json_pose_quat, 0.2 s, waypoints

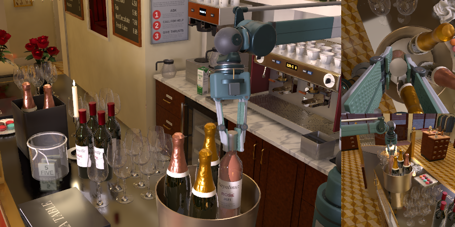R 785 134 1603, 13 32 -94, 93 -37 0, 27. Camera 1540 1096 2180, -46 -81 -37, -87 49 0
{"arm": {"position": [0.785, 0.134, 1.603], "rotation": [0.099, -0.816, -0.551, -0.147], "gripper": 0.027}}

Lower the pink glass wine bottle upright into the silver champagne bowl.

{"arm": {"position": [0.785, 0.133, 1.582], "rotation": [0.098, -0.816, -0.551, -0.144], "gripper": 0.000}}
